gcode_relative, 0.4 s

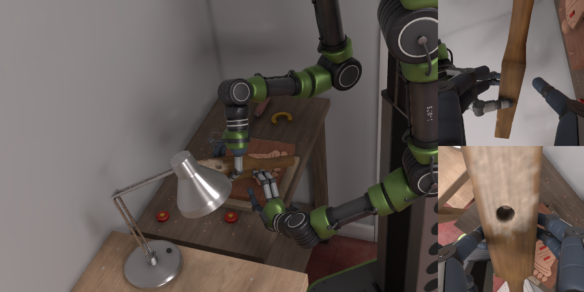R 420 -146 228, 36 -17 -92, 12 -97 22, 57, tips 0 -38 145, 12 36 146, -12 36 147. L 353 -93 186, 10 -96 25, 36 -19 -91, 61, tips 0 40 145, 12 -38 146, -12 -38 146. Base. Camera 634 1032 1275, -14 -77 -63, -94 30 -16

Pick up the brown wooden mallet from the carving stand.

T1 G91 G1 X0.0 Y0.0 Z0.0 A0.0 B0.0 C0.0 S42.2
T2 G91 G1 X6.7 Y-60.4 Z11.6 A-0.4 B-2.3 C-0.4 S61.9
